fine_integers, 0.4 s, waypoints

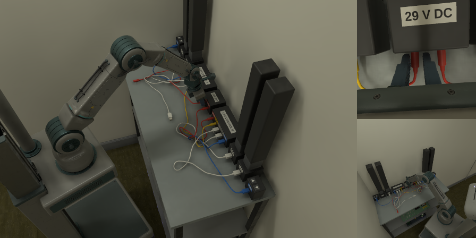R 687 -40 38, 29 -10 -95, -32 -95 0, 19. Base. Camera 0 -788 1168, 37 50 -78, 81 -59 0
68655,-3956,3810,30154,-4880,4741,1920,0,0,0

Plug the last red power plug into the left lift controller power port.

68457,-3824,4343,30152,-4875,4727,1868,-5,0,8
